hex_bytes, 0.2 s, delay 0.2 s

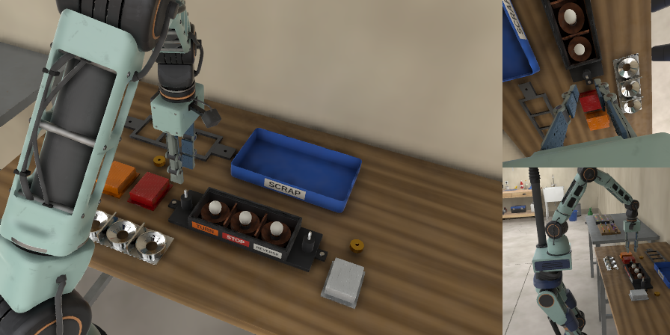R -114 673 719, -1 100 1, -38 0 -92, 37. Base. Camera 1660, 3 68 73, 100 -4 0

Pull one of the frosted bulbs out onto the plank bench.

8DA8079B4800800800BBB800800800
